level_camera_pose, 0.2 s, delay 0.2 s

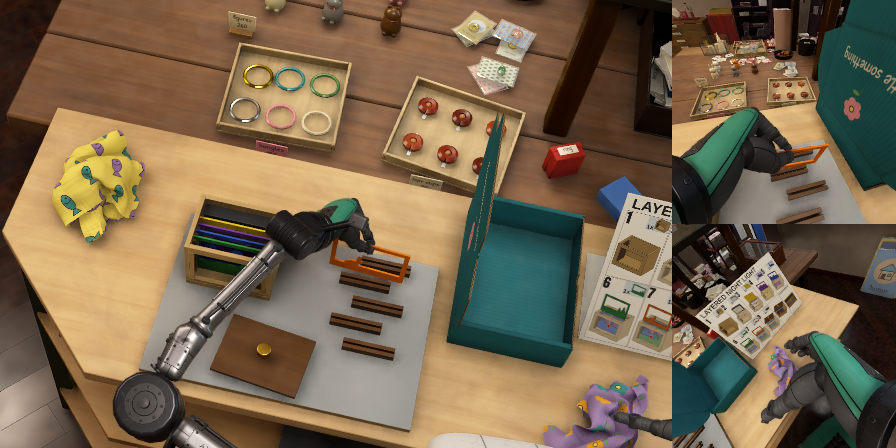R 575 1395 613, -39 65 65, 92 31 24, 96, tips 15 -12 123, 21 106 124, 4 106 125, -13 107 122, -28 104 102. L 192 1549 976, 57 82 -7, -12 0 -99, 0, tips 15 -37 125, 17 -51 125, 7 -43 70, -10 -40 62, -21 -40 56. Base. Camera 1694, 7 84 54, 100 -9 0
R644849403461565565592531524096t500500500i500500500m500500500r500500500l500500500 L548887494557582493488500401000t500500500i500500500m500500500r500500500l500500500 B500500500

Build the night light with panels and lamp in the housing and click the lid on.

L543865495t501492498i500503499m500500498r500499497l500499498
